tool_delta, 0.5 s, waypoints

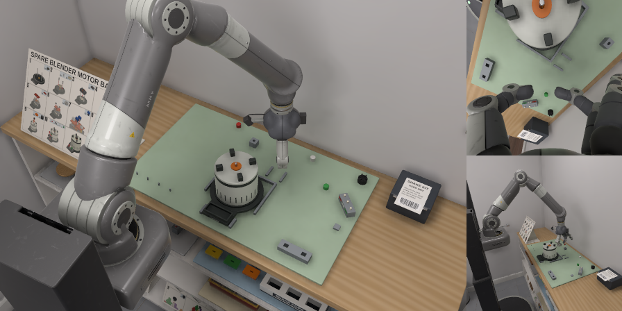R 118 1015 955, 5 100 0, 4 0 100, 36, tips 0 -31 158, 30 122 160, 0 29 160, -30 122 159. Base. Camera 1197, -2 73 68, 100 2 0

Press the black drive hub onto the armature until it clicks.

R309532555493491432500t500500500i500503498m500500500r500502498 B500500500
